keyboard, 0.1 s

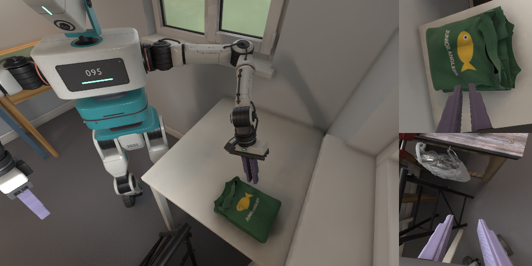R -479 536 216, 5 98 -17, -86 13 49, 46. L 192 617 358, 24 92 -31, -76 38 53, 13. Base. Camera 1507, -1 72 70, 100 1 0

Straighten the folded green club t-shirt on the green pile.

L> f2 s1 i1 j2
